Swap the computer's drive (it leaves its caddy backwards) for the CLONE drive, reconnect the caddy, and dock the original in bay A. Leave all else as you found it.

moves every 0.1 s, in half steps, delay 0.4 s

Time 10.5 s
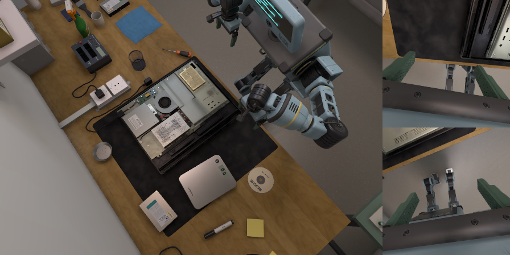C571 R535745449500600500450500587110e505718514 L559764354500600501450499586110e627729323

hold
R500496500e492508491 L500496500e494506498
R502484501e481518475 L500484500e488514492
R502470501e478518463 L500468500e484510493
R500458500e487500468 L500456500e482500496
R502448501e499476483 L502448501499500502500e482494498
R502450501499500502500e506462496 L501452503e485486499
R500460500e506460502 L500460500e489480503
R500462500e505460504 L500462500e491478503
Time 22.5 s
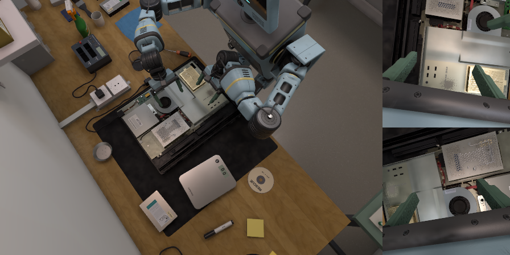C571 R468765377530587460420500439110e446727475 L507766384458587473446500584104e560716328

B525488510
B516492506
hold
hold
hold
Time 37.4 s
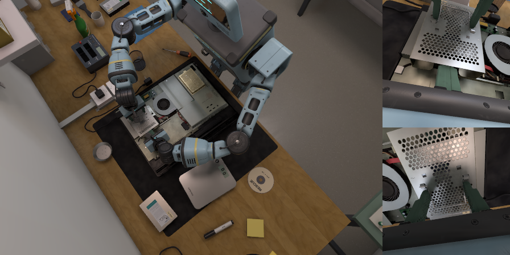C571 R426786366500600500421500439062e420726442 L439793350448553568579500561000e543750320

R500500500500500500540 L525474468498500499540
R499482504500500500539 L526468464495500496540
R494464506 L519468475492500493540
R489460513495500496500 L511466487487500489540
R485468520490500492500 L503468497480500485540
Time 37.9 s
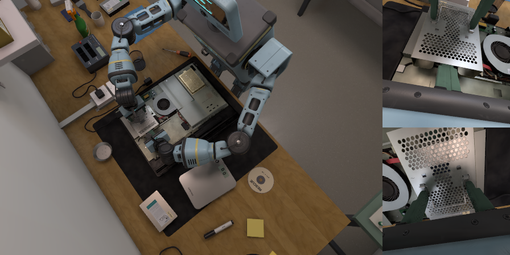C571 R426787366500600500421500439078e420726442 L441791348448553567579500561000e544750319

R481486525483500486500 L495474509476500482535e476436503
R479500527478500482500 L488482517475502481500
R477510530475500479500 L482490522473502479500
R477510532473500479500 L479498525471500478500
R475508532473500479500 L479498527473500481500
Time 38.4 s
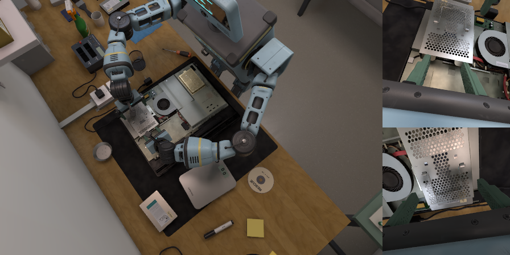C571 R424778369504600494421500439110e418723447 L444782343454566560579500561064e546740316

R477506532473500479500e481528578 L479496527473500481500
R477506532475500481500 L480496523473500481500
R477506530476500482500 L481494521475500481500e445456545
R479506527478500482500 L483494520478500482500
R482504524480500483500 L486496518482500486500
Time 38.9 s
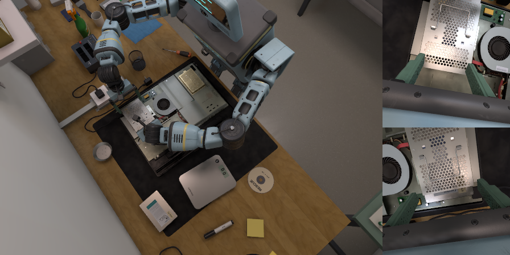C571 R418780378523593471421500439110e409731468 L439781350469586541580500560077e534725321

R487504519485500487500 L489500515485500489500
R489502513489500490500 L492496512486500491500
R495502509493500496500 L496498507
hold
R501500498500500500500
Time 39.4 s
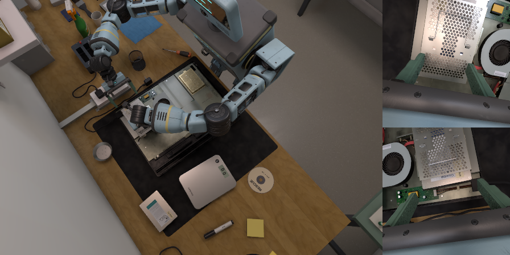C571 R412782386537580452421500439110e407739486 L434780356484596521580500560077e520716333

L500500500500500500500
R501502498 L497502501
R508508494497504503500 L489506513
R514516488494506506500 L481512527
R515518486494506506500 L476516534
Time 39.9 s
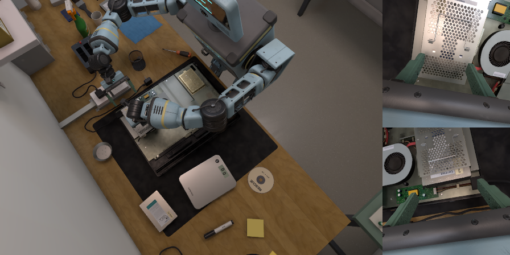C571 R411782387539577449421500439110e408741490 L434779357487598516580501560077e516714337

R513516487496506507500 L474518536
R510516489 L478516529500498500500
R508516490 L487516519
R503510490 L493518508
R497504491 L497520501e494506504
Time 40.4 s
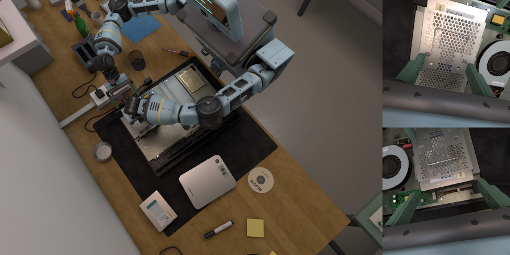C571 R414785384534576445418494443110e408742490 L429782363487598516580500560077e512717340

R496502492 L500514500e497500503
R497504495 L500510500500500500460
R499506496501498496500 L500510500500500500460
R502508494504494493500 L501510498500500500460
R504508495506492494500 L501510498500500500490
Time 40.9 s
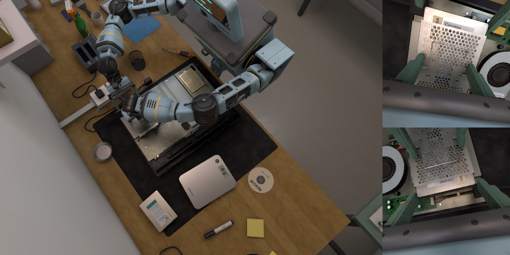C571 R414788382532576444418493443110e408744488 L427786366487598517579500561077e509720344

R506508494504494495500 L501510498500500500490
R507510492501498496500 L501510498500500500490
R506514494
R506510496
R503504497502498501500
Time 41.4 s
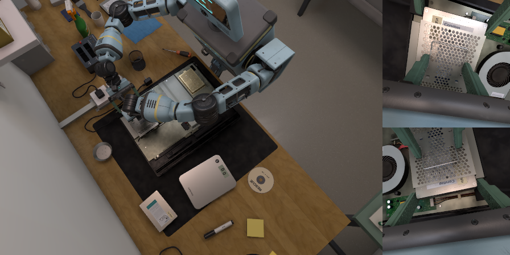C571 R415790380538577448420498440110e408745485 L427786366487598517579500561062e509719344

hold
hold
hold
R501500498498500499460
R501500498498500499460
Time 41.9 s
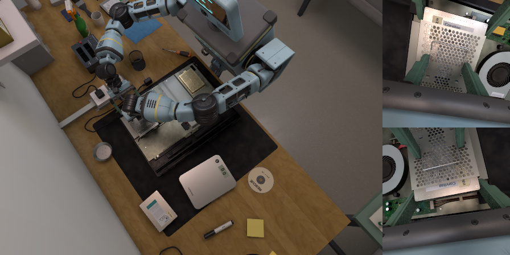C571 R416792380539577449421500439110e409746483 L427786366487598517579500561062e509719344

R503500499501498498490
R503500499501498498490
R500500500500498500490
R493502508
R485500520e498494518
R474500534e497492528
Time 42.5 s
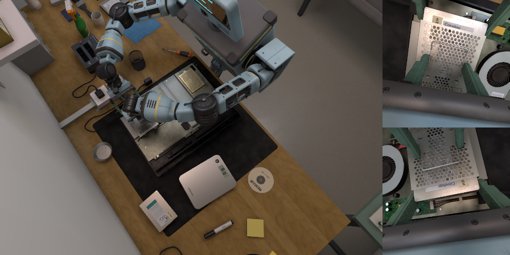C571 R416791379539577449420500439108e409746483 L427786366487598517579500561062e509719344

R470500539e498496531
R474500536
R479500527501500498510
R488500517
R496500505
